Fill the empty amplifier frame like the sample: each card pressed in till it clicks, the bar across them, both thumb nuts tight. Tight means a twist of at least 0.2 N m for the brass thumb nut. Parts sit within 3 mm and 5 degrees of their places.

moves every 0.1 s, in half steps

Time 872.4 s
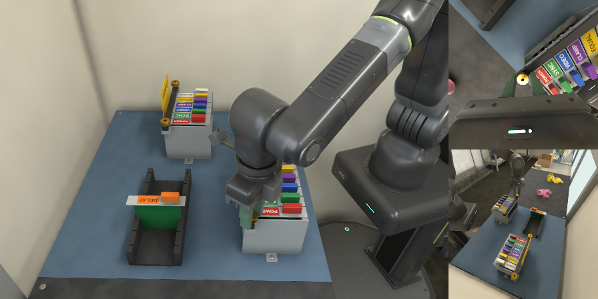C540 R514628352500600500560500580030e580513383

R500498502500396500500
R500500500500396500500
R502498502500394500500
R502498502500394502500
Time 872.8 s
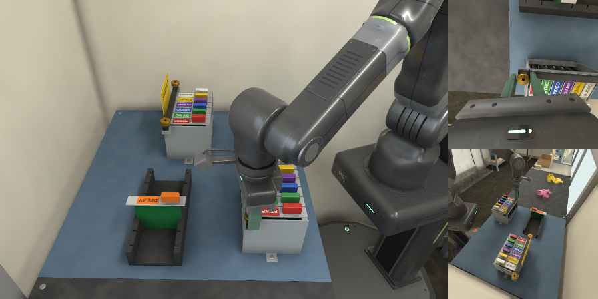C540 R514628352500600500476500597030e580513383

R502498502500394502500
R502500502500394500500
R500498502500396500500
R500498502500396500500
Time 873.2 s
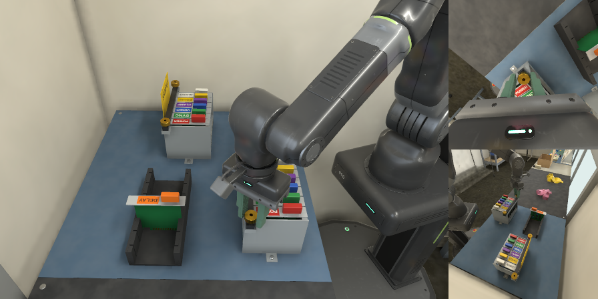C540 R514628352500600500420500560030e580513383

R502498502500394500500
R502500502500394500500
R500500500498396500500
R500498500498396502500
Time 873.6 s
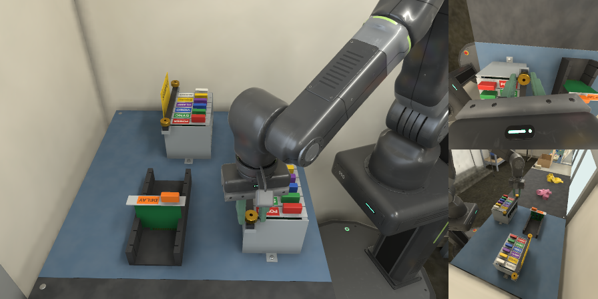C540 R514628352501600499403500477030e580513383

R502498502500394502500
R502498502500394502500
R502498502500394500500
R502498502500394500500
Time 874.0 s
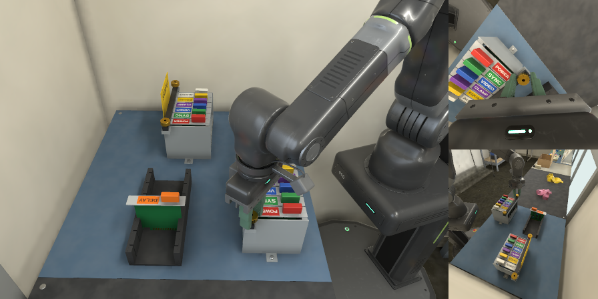C540 R514628352500600500447500415030e580513383

R500500502500398500500
R500500502500420500500
R500498502500444500500
R502498502498470502500
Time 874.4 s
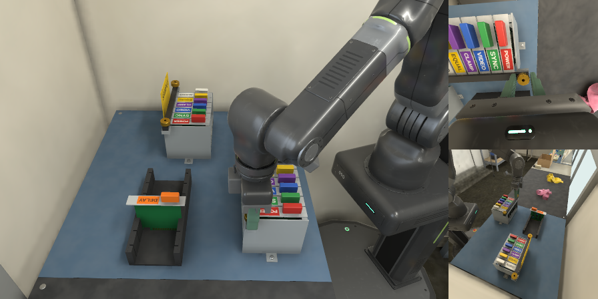C540 R514628352501600500501500400030e580513383

hold
R502498502500500500500
R502498502500500500489
R502500502500500500500
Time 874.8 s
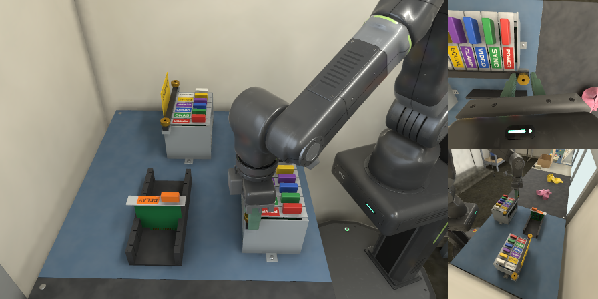C540 R514628352500600499510499400030e580513383

hold
R500500500
hold
hold
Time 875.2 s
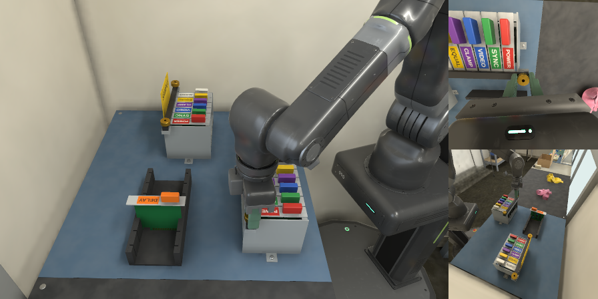C540 R514628352500600500509500400024e580513383

hold
R500500502500500500493
R500500502500500500504
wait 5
R500500502500528500500
R500500502500558500500
R500500502500586500500
